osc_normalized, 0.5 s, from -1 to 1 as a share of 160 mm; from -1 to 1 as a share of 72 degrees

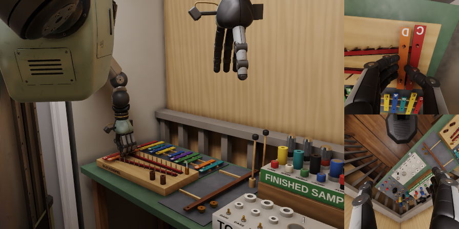R 410 -33 466, 0 0 -100, 0 100 0, 126, tips 0 -75 145, 23 74 147, 0 74 147, -23 74 147. L 80 594 59, 0 0 -100, -70 72 0, 10, tips 0 14 144, 23 -13 147, 0 -14 146, -23 -14 146. Base. Camera 251 -706 531, 3 97 -24, 100 -4 -3

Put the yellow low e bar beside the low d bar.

[0.000, 0.000, 0.000, 0.000, 0.000, 0.000, -1.00, 0.000, 0.000, 0.000, 0.000, 0.000, 0.000, 0.000, 0.000, 0.000, 0.000, 0.000, 0.000, 0.044, 0.069, 0.227, 0.000, 0.000, 0.000, 0.80, 0.000, 0.000, 0.000, 0.000, 0.000, 0.000, 0.000, 0.000, 0.000, 0.000, 0.000, 0.000, 0.000, 0.000, 0.000]
